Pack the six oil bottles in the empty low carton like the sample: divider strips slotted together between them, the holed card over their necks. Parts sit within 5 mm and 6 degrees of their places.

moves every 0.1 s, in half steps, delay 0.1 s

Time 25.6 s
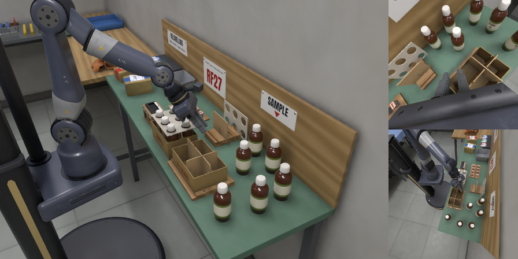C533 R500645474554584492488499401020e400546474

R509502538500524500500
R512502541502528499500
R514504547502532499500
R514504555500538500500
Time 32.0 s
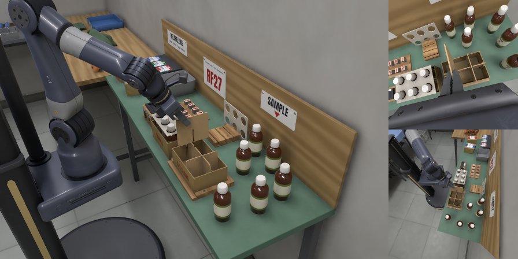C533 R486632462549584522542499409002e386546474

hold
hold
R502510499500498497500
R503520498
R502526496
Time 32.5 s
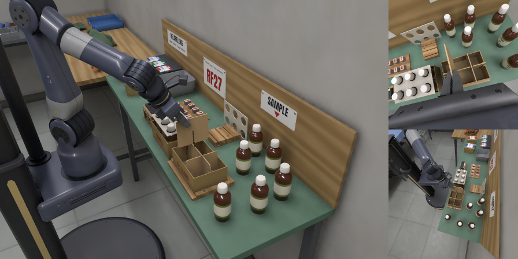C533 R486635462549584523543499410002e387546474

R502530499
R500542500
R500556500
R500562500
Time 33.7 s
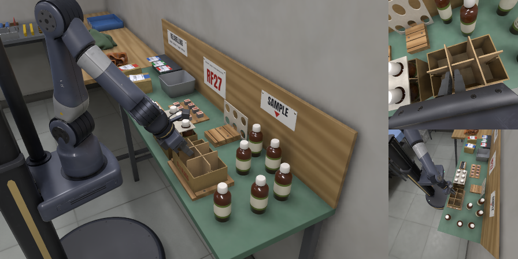C533 R487661461549584523544499410014e406547467

hold
hold
R500480500
R500460500
R500442500
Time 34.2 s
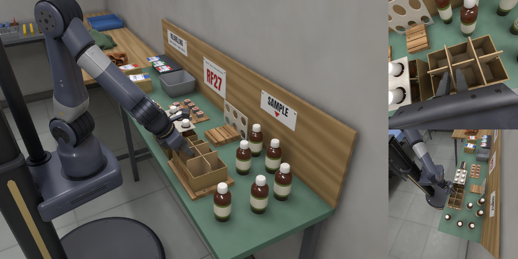C533 R487660461550584523544499410016e404547467

R510434500500504500500
R537442499500514500500
R566458497501524502530
R585476495501530502500
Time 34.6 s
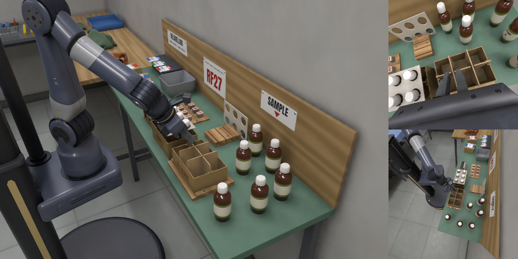C533 R490647461551584521539499408016e396546471

R591488493501534502500
R589494494501534502500
R588496495500534500500
R585498495500532500500
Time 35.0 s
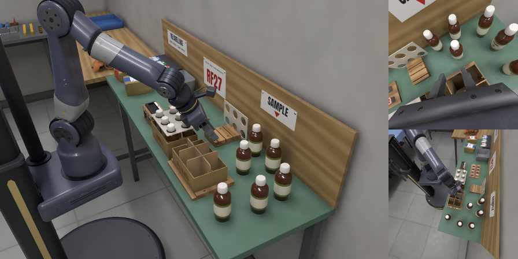C533 R510643460553584508516500401044e408548469

R579498494500530500500
R559502495500524500500
R539506498500516500500
R517504499
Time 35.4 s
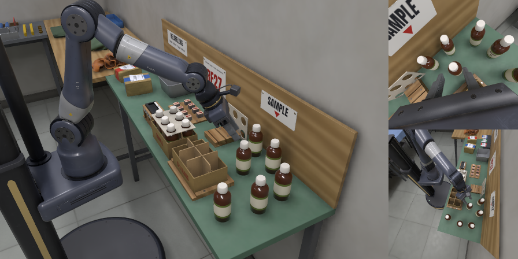C533 R527643459553585497495499400046e421552470

hold
hold
hold
hold
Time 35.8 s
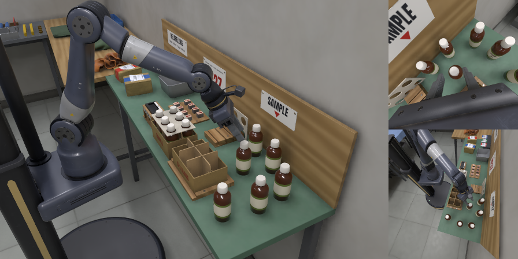C533 R529644459553585495492499400046e424553470

hold
R504514499
R510528497
R513536497
R513534500
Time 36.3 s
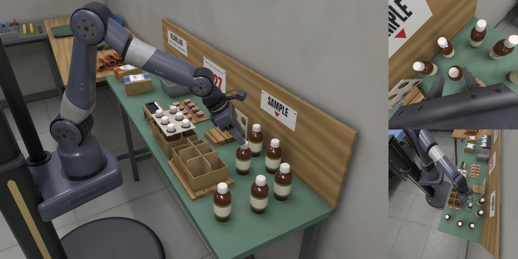C533 R530648459553585495492500400046e426554469

R510532500
R509526498
R504514499
hold
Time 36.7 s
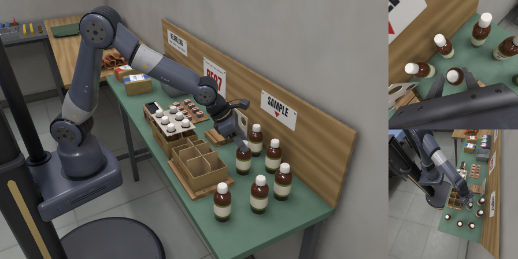C533 R533654459553585495492500400046e431556469

hold
R499500498500500500460
R499500498500500500460
R500500500500500500460
R498500501500500500466
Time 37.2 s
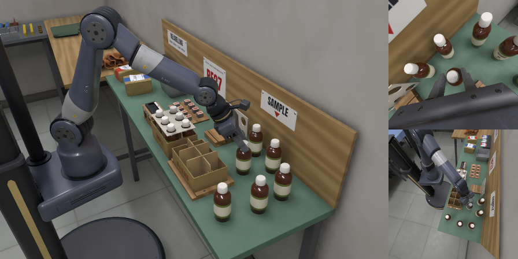C533 R533655459553585495492500400039e432556469

hold
hold
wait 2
R498480501
R496458501
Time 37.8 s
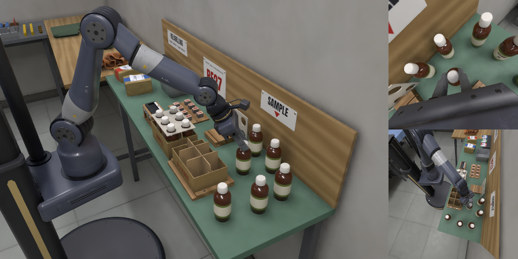C533 R533655459553584495492499400027e432556469

R490428503
R476412508499498498500
R458408517499496498500
R440420524500494500500
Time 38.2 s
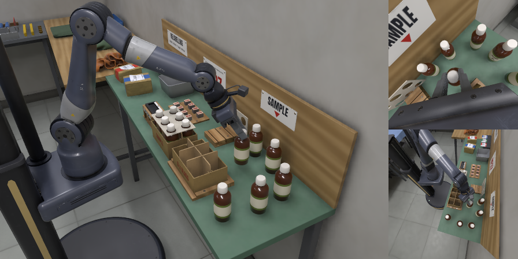C533 R530641460553585495492499400027e423552470

R422436530500494500500
R413452535500494500500
R407464537500492500500
R409472535500492500500
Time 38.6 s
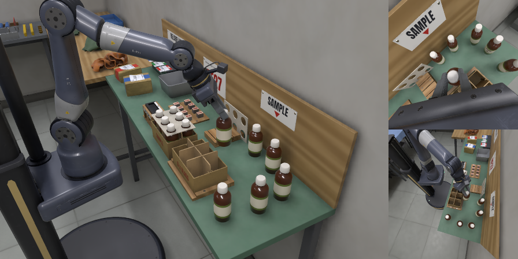C533 R514627466553585497497499400027e404547472

R420484531500492500500
R438496525
R463510514
R486520505500498500500
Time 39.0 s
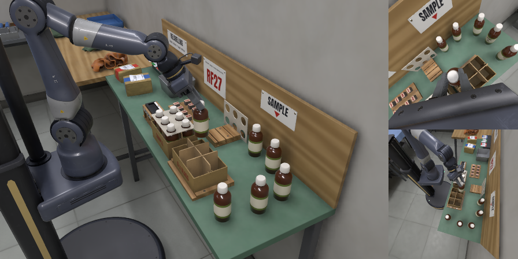C533 R497623473553584500502499400027e385546473

R500516500
hold
hold
hold
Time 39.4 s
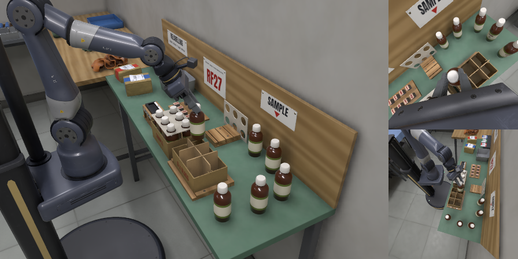C533 R495626474553585500503499400027e385546473

R500508500
R502518499501498502500
R499524498
R499530498
R500542500
